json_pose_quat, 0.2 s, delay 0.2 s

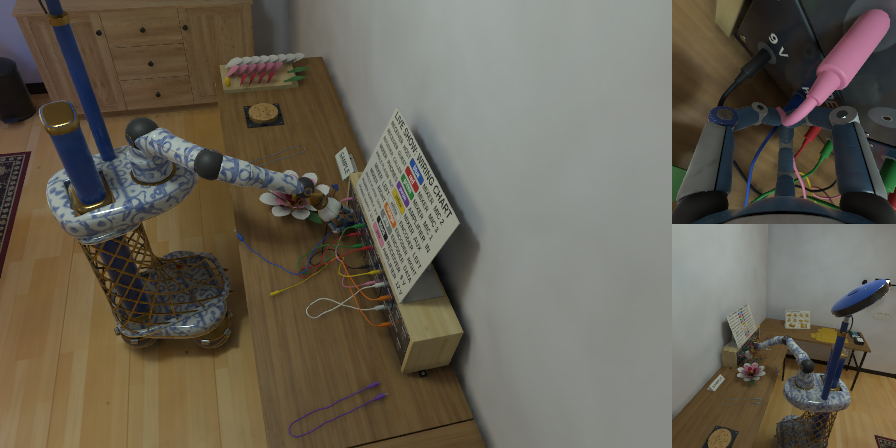R 606 -471 46, 57 -26 -78, -1 -95 32, 1, tips 0 -9 133, 7 3 130, -7 7 134. Base. Camera -142 -1496 1430, 38 56 -74, 86 -52 5
{"arm": {"position": [0.606, -0.471, 0.046], "rotation": [0.154, 0.941, 0.044, 0.298], "gripper": 0.001, "thumb": [0.000, -0.009, 0.133], "index": [0.007, 0.003, 0.130], "middle": [-0.007, 0.007, 0.134]}, "base": [0.000, 0.000, 0.000]}

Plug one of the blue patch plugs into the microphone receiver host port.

{"arm": {"position": [0.587, -0.465, 0.060], "rotation": [0.153, 0.941, 0.043, 0.297], "gripper": 0.097, "thumb": [0.000, -0.057, 0.145], "index": [0.049, 0.028, 0.147], "middle": [-0.053, 0.030, 0.146]}}
